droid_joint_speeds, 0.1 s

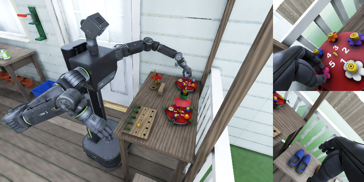R joints 143 98 -116 125 88 -81 19, 401 -381 248, 0 0 -100, 99 17 0, 81, tips 13 -10 103, 18 89 104, 3 90 105, -11 90 102, -24 88 86. L joints 98 70 -118 65 110 -34 -14, 579 539 70, 4 0 -100, -100 1 -4, 13, tips 12 -26 104, 20 -52 105, 5 -51 104, -8 -34 56, -18 -33 50. Torso joints 676. Base. Camera 711 -630 774, -38 68 -62, 88 48 0

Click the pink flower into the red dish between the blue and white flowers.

[0.00, -0.01, 0.00, 0.00, 0.00, 0.00, 0.01, 0.00, 0.000, 0.000, 0.000, 0.000, 0.000, 0.000, 0.000, 0.000, 0.000, 0.000, 0.000, 0.000, 0.000, 0.000, 0.000, -0.03, -0.02, 0.02, -0.05, 0.04, 0.00, -0.04, 0.84, 0.000, 0.000, 0.000, 0.000, 0.000, 0.000, 0.005, -0.001, 0.011, 0.000, 0.000, 0.000, 0.000, 0.000, 0.000, -0.001, 0.000, 0.000, 0.00]
